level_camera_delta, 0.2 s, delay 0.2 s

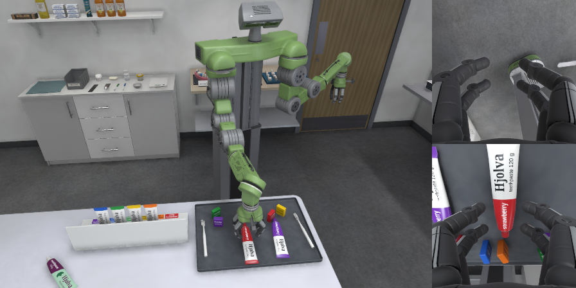R 113 939 807, 0 100 8, -100 0 -9, 49, tips 18 -33 146, 18 33 146, -18 33 146, -18 -33 146. L 743 818 1751, 0 100 0, -10 0 -99, 40, tips 18 28 147, 18 -28 147, -18 -28 146, -18 28 147. Base. Camera 1005, -1 55 84, 100 1 0

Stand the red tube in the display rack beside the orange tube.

R499534501500499500501t500500500i500500500m500500500r500500500 L500500500500500500501t500500500i500500500m500500500r500500500 B500500500
